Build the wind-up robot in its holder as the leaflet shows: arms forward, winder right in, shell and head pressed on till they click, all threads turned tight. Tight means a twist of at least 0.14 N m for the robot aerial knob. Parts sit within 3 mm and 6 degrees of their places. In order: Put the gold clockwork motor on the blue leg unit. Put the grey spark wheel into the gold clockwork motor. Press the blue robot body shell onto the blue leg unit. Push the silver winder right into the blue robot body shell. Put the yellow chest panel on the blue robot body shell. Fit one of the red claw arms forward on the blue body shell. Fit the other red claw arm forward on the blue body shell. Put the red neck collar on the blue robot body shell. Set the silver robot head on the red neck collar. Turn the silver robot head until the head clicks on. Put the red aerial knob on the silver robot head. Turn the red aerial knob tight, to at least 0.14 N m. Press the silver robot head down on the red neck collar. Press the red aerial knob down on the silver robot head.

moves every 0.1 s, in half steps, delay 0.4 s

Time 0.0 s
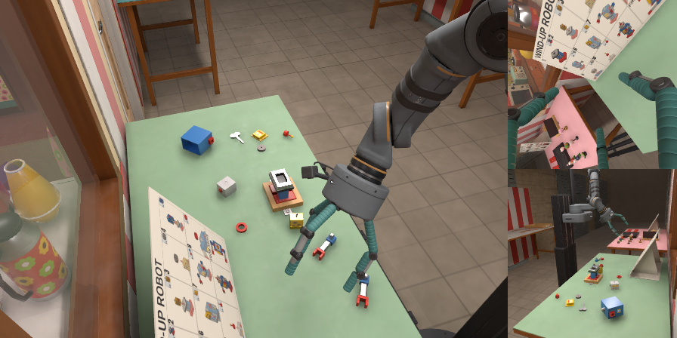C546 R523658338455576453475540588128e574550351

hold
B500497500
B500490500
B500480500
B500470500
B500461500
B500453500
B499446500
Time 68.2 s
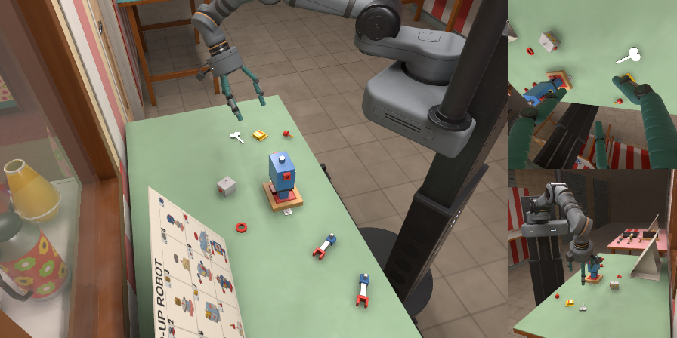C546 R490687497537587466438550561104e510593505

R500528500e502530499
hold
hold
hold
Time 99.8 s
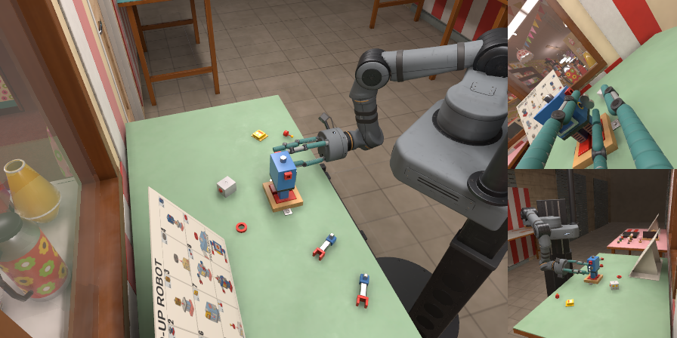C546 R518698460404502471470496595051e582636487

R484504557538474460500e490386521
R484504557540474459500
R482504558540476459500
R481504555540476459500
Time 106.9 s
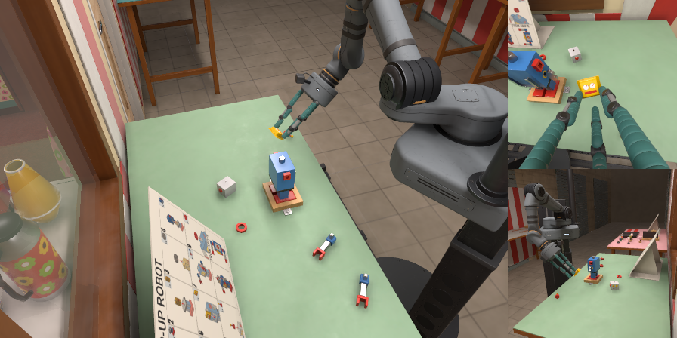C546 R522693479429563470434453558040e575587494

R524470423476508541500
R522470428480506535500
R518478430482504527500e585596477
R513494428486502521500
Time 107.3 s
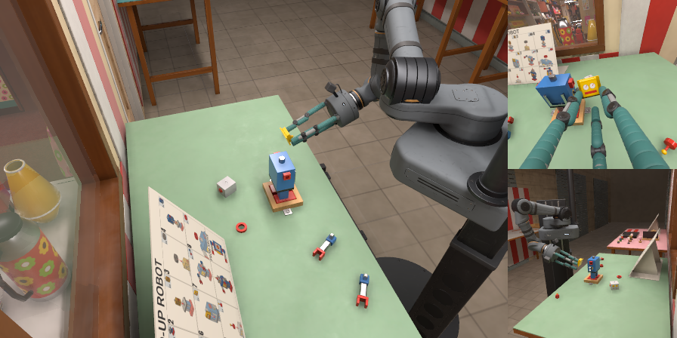C546 R528686463409528470459447574040e597608503

R505514435491500513500
R493536459
R487544480
R491528491
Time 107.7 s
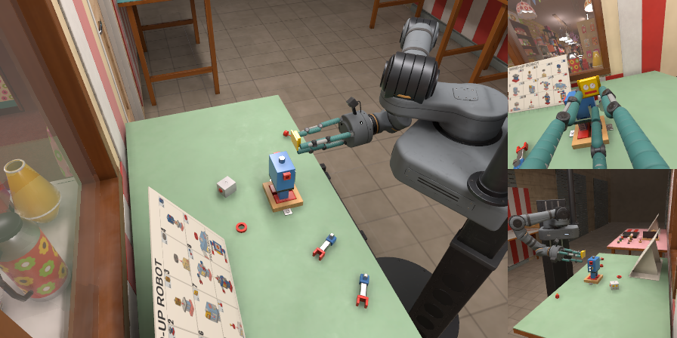C546 R531681450404505474475449582040e614626501

hold
R504500498500500500500
hold
hold
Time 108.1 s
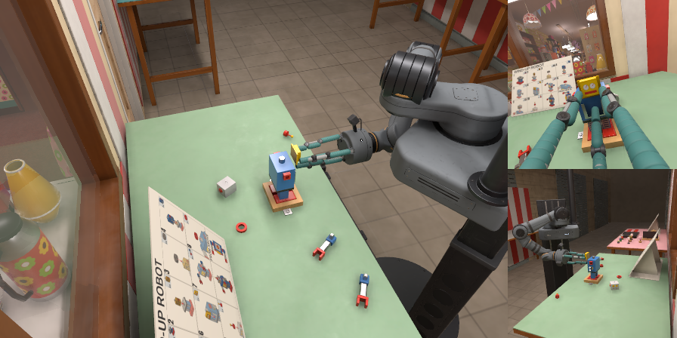C546 R529688443404500473477450584040e618641495

hold
hold
R496502497498500501500
R493504495494500501500
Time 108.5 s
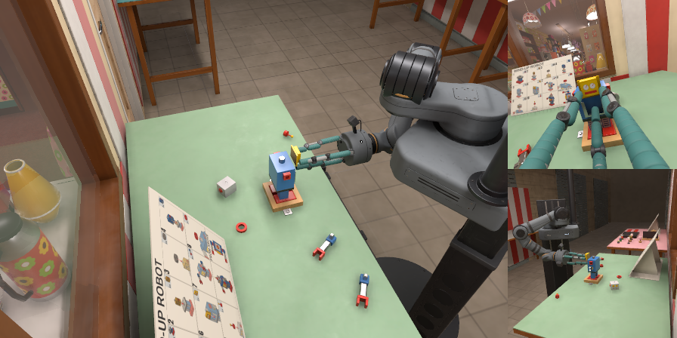C546 R529688443404500473477450584040e618642495

R492506493490500503500
R493506495490500503500
R493504495492500502500
R493506495494500501500
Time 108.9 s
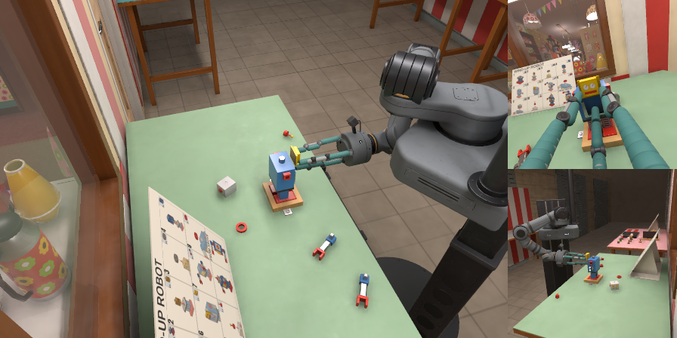C546 R529689442404499473477452585040e617643495

R496510497
R500510500
R499508503
R498504505
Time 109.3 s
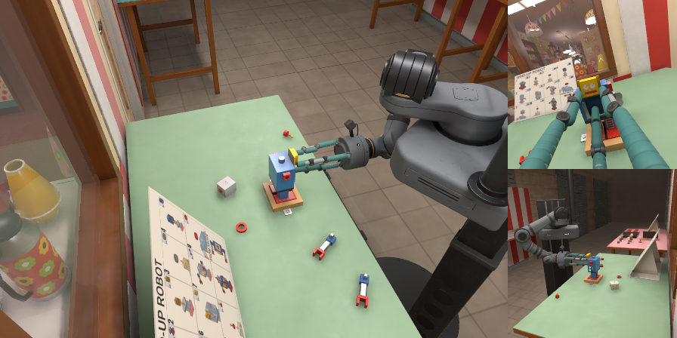C546 R527690441404495473478457588040e615648495

R497506504506500499500
R499510503511500499500
R500514500510500497500
R500514500507500496500
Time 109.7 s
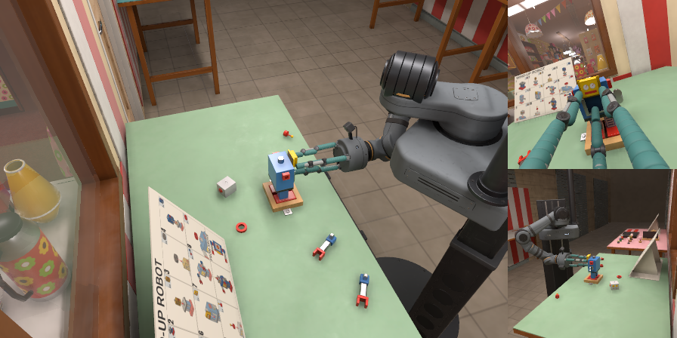C546 R527691441404495473478457588040e614649495

R502512499505500497500
R502512499505500497500
R502512499
R499512498
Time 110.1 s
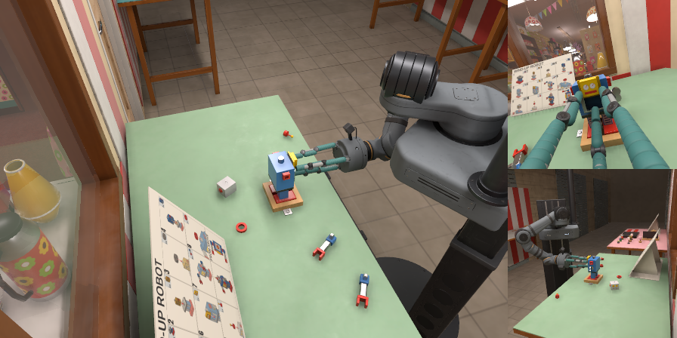C546 R527694441404498473477452585040e613648495

R500510500
R500512500
R500512500
R499510498
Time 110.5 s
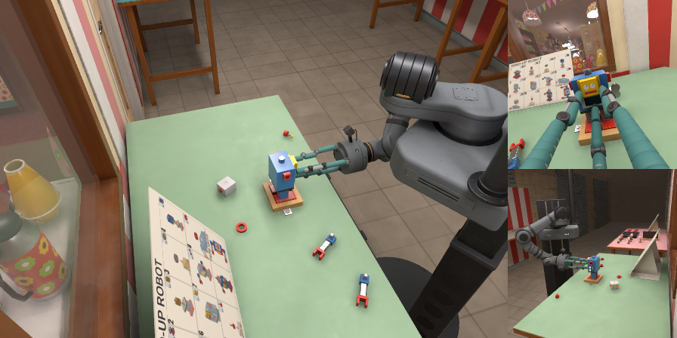C546 R527696441404500473477450583040e614650494

R500512500502500499500
R500512500
R500508500
hold
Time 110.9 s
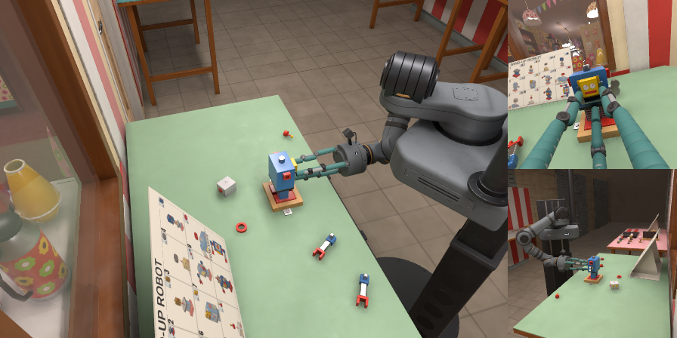C546 R528699441404500473477450583040e614651494

hold
R499502498500500500517
hold
R498500501
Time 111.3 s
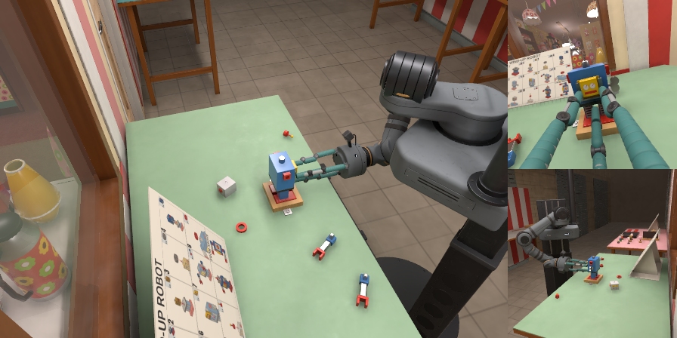C546 R528700441404500473477450583040e614653493

hold
hold
hold
R505500502
R522500507
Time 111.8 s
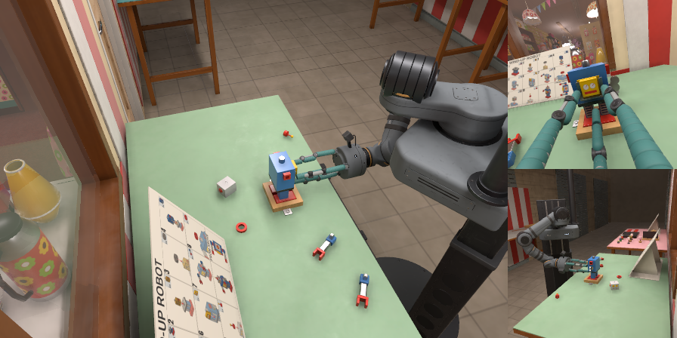C546 R527701441404500473477450583057e614653493

R541498510502498499500
R563494513505492497500
R570486509510482493500
R556474492519466488500
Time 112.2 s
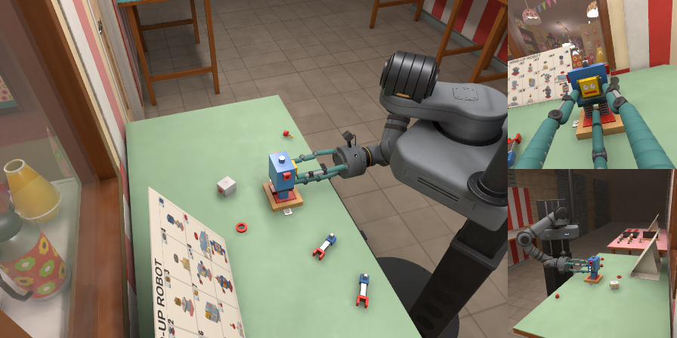C546 R528701441404500473477450583057e615653493

R533464472526452485497
R507466461529448483500
R493470454530448485500
R488476450530450485500
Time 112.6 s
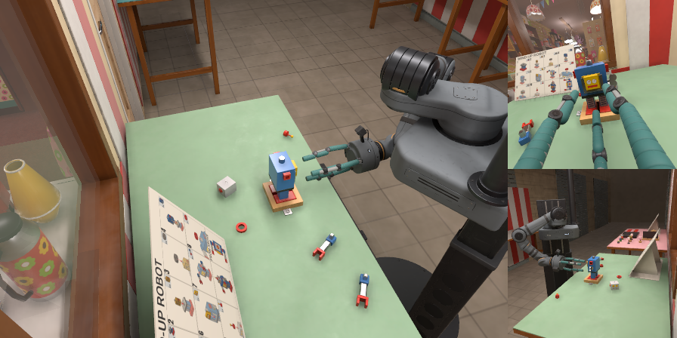C546 R540699444405504468471447580057e629646492

R489482452529450486500
R490486454528450484500
R488490454528452484500e364402410
R488492454530452485500
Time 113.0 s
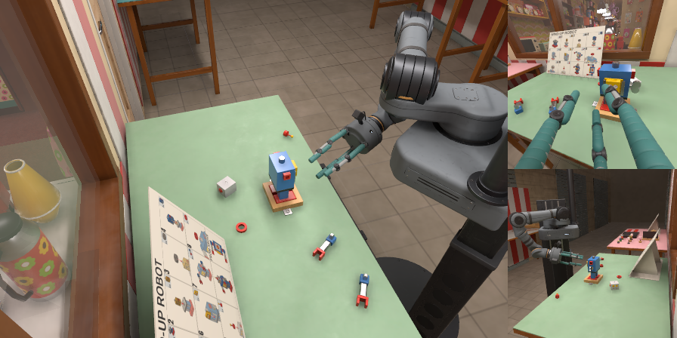C546 R543692435428529437435439546054e596611500

R490494454530452485500
R491494455528452484500
R490496458528450484500
R490498458530450485500
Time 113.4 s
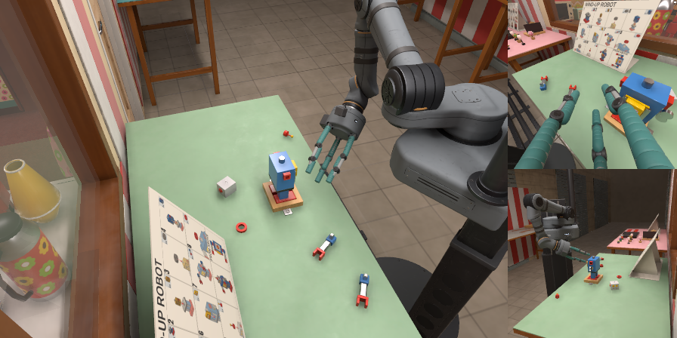C546 R541689427456549425419442509054e572594488

R488498454530452485500
R488500454529452483500
R491502455529452483500
R491502455528452484500
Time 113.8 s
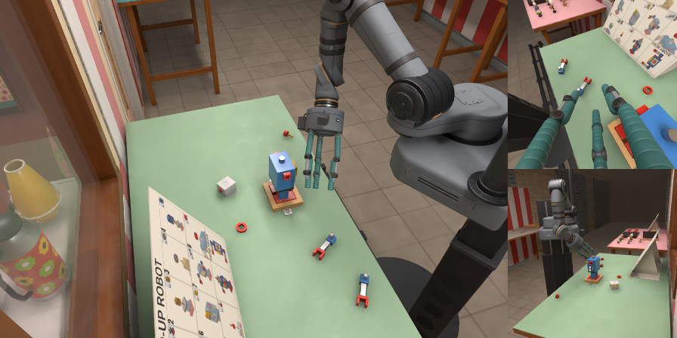C546 R539688416497572430418458461054e546575455

R490502454528452484500
R491504451529452483500
R491506451529450483500
R490510449529450483500
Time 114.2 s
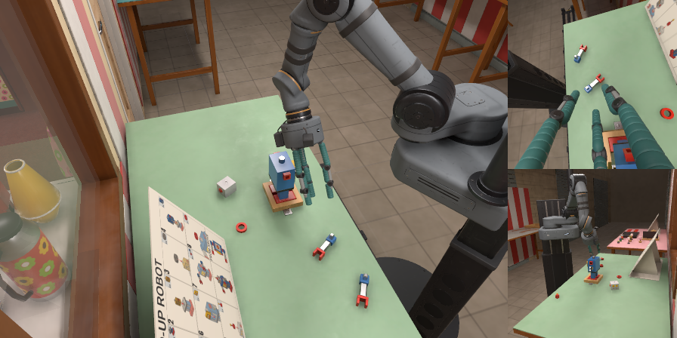C546 R536688407530584454436482426054e535572428

R492512448529450483500
R492518445529450483500
R494530449528454484500
R502550461523460488500
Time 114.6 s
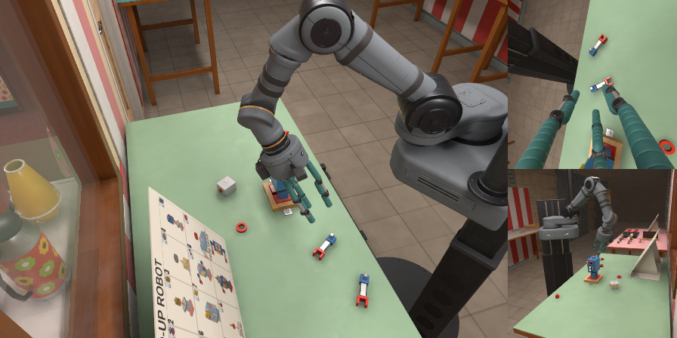C546 R534689398550585484463504407054e529576409

R510562475516472492500
R514558493508486494500
R513546504
R508524507
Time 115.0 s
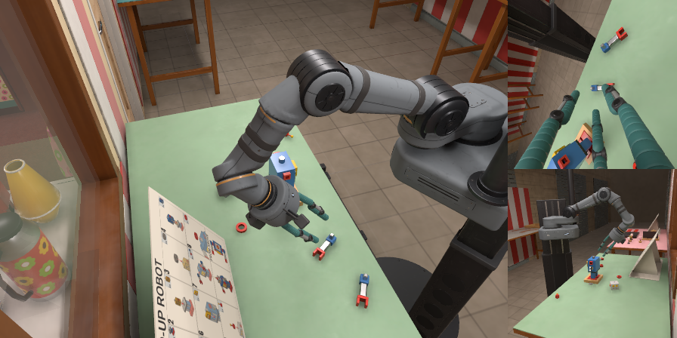C546 R532692386560577523500529404054e526593383

hold
hold
R499500498
hold
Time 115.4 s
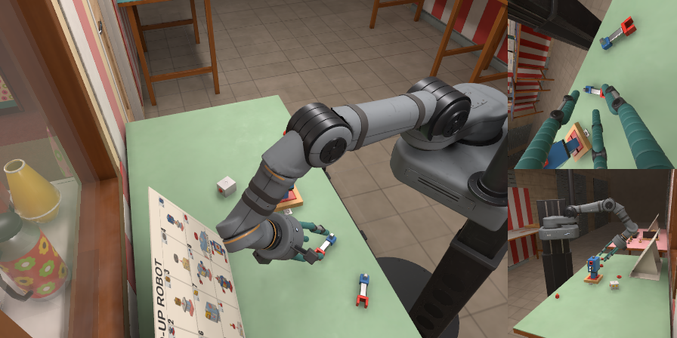C546 R534705384560571538515536408054e526608373

R501504502
R504516503499500503500
R507526505499502503500
R510532506
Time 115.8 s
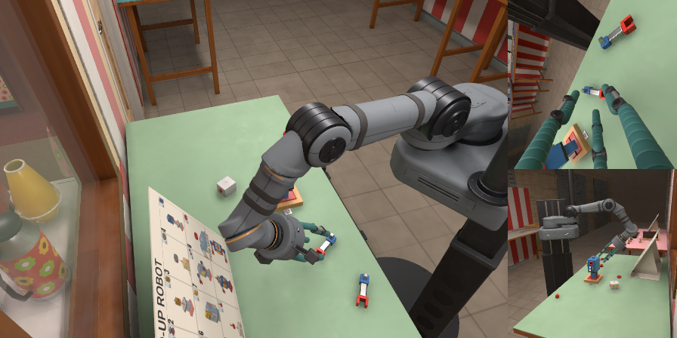C546 R535705384560571537514536408054e526608373

R510534506
R510532506
R510528506
R507522505
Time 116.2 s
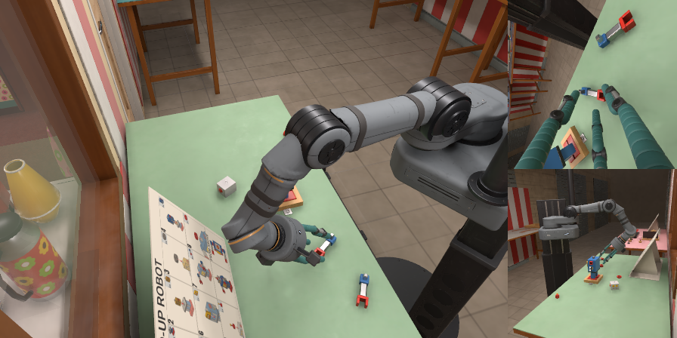C546 R536710385559572536513536407054e525610373

R504514503
hold
R501506502500500500490
R501506502500500500490
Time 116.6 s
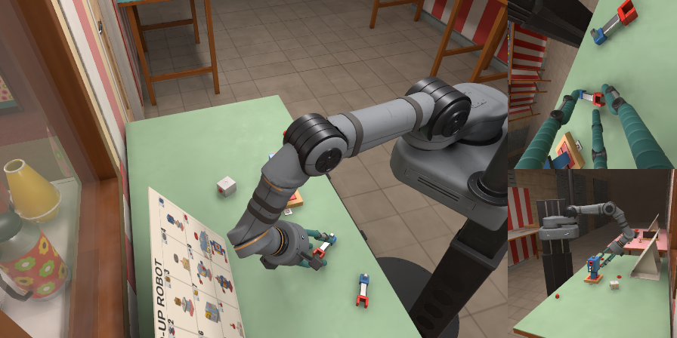C546 R538716386559572536514535407054e525613373

R501506502500500500490
R500506504500500500460
R500502504501500502460
R502500504503500501462
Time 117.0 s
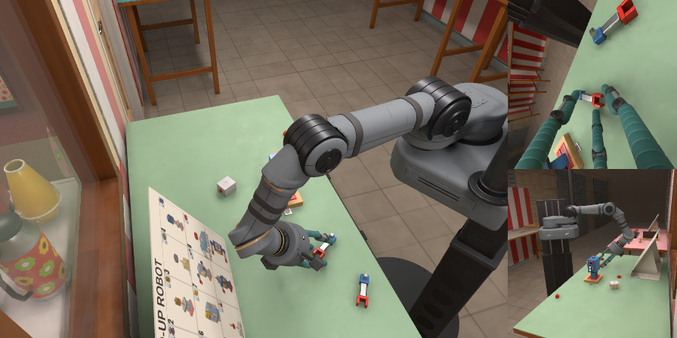C546 R538716386559572536513535407051e525614373

R502500499
hold
hold
hold
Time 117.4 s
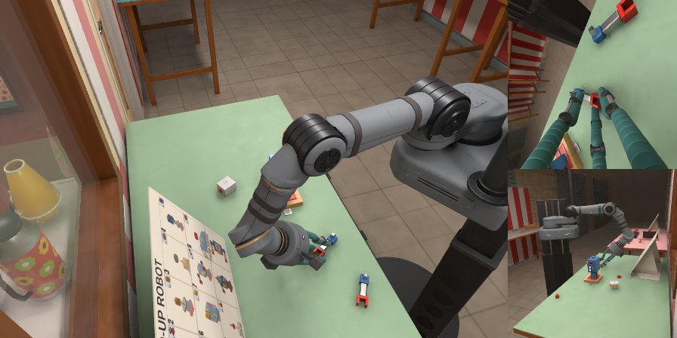C546 R538717386559573536513535407032e525614373

hold
hold
R496480500500498500500
R493464499500492500500
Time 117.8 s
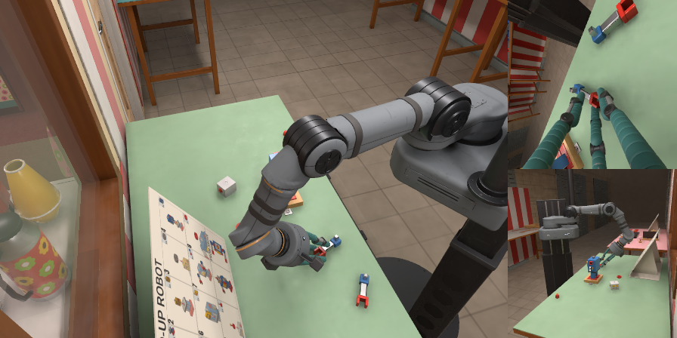C546 R538717386559572536513536407031e525614373

R490464498499472498500
R488474495501450497500
R489484492502440499500
R490490494502438499500
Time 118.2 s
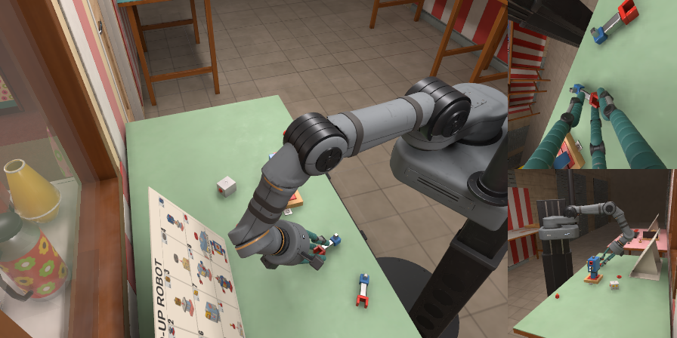C546 R537713386558573537515535408030e525610373

R490492498502440499500
R488494499500440500500
R491496500500440500500
R491496500500440500500
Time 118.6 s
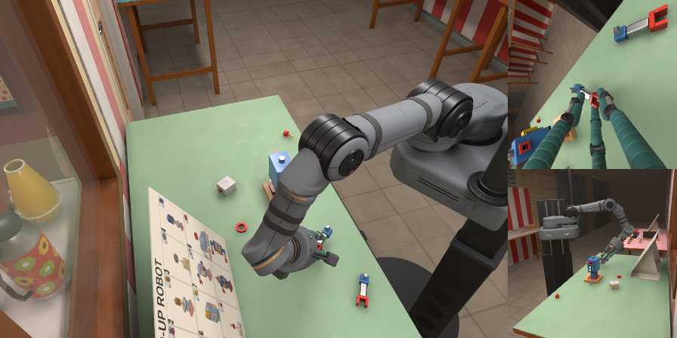C546 R535709385542572555547535419030e531607364

R490496503501440502500
R489498505501440502500
R487500509502440499500
R485500510502440499500e536486470
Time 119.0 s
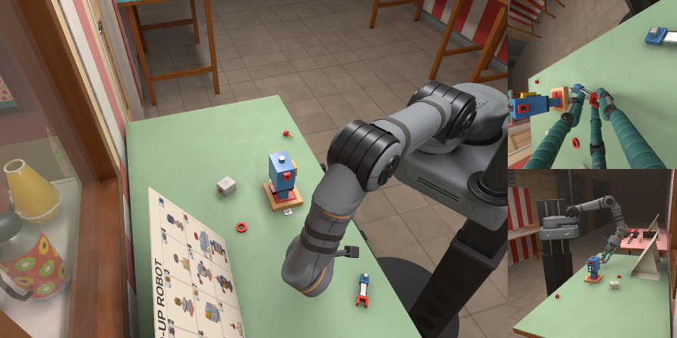C546 R533708385513572568578535448030e540602353

R483502511500444500500e528492481
R484508508501450502500e525504487
R480524510503468501500
R484538504500486500500
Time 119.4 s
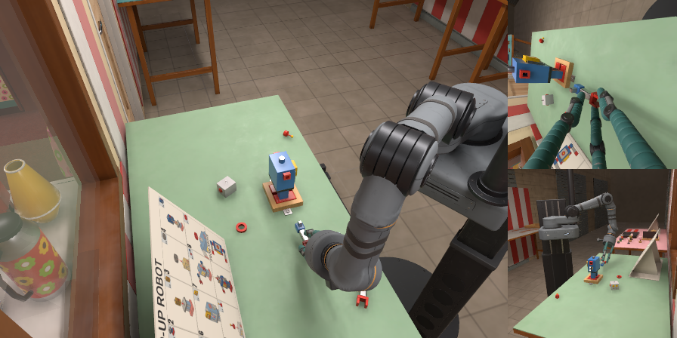C546 R529708386478572566594535494030e552596345

R490528498
hold
hold
hold
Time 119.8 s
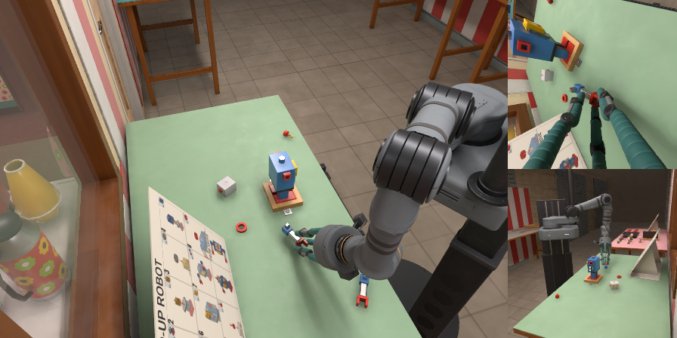C546 R526712388462571559592535517030e554598343

hold
hold
R500500500500498500500
R499502498500492500500
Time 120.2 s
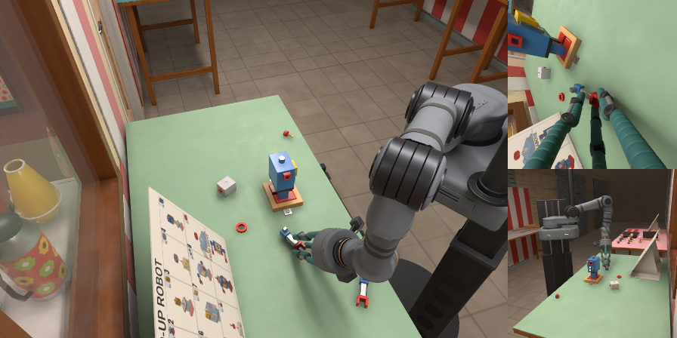C546 R525714388461572558592535518030e554602343

R499504498499488498500
R500504500497486499500
R502504499498486501500
R502504499498488501500
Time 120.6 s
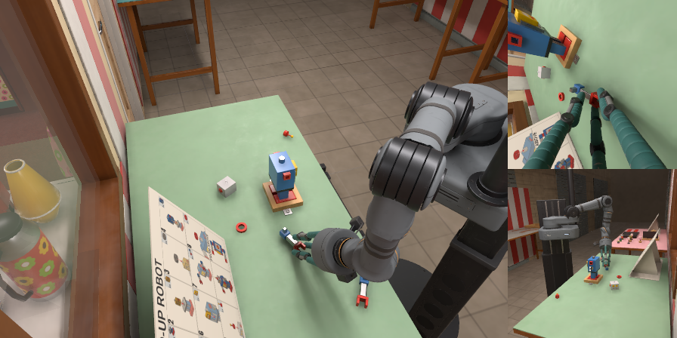C546 R525714387459572557591535521030e554602343

R500504500498488501500
R500504500497486499500
R500506500497490499500
R502508499
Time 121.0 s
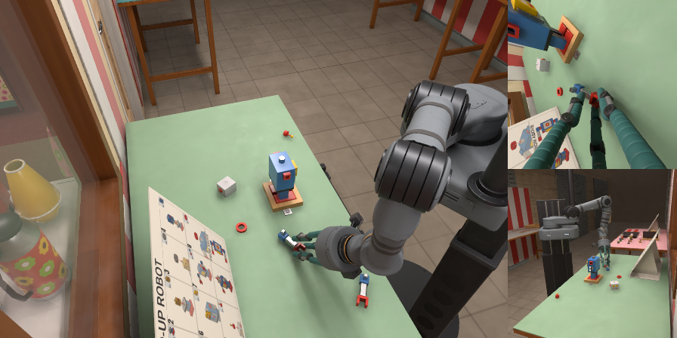C546 R525715387454573551589536529030e556603343

R502510499
R500510500
hold
R500500500
